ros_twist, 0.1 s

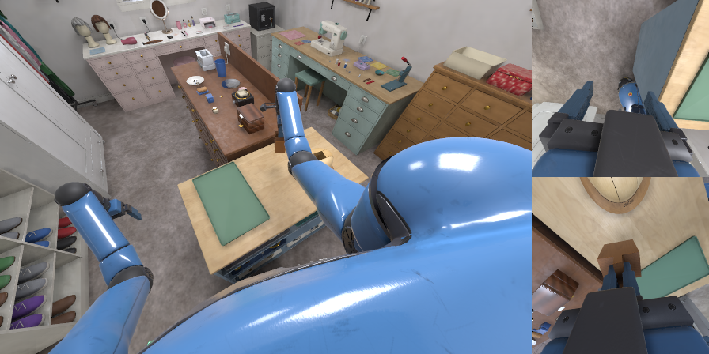R 656 -400 282, 0 1 -100, -90 44 0, 13. L 576 354 191, 0 0 -100, 0 -100 0, 94. Base. Camera 95 -33 872, 51 -26 -82, -45 -89 0

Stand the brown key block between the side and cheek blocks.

right_twist: {linear: {x: -0.111, y: -0.213, z: -0.026}, angular: {x: 0.02, y: 0.00, z: -1.53}}
right_gripper: {position: 0.000}
left_twist: {linear: {x: 0.000, y: 0.000, z: 0.000}, angular: {x: 0.00, y: 0.00, z: 0.00}}
left_gripper: {position: 0.094}
cmd_vel: {linear: {x: 0.000, y: 0.000}, angular: {z: 0.00}}
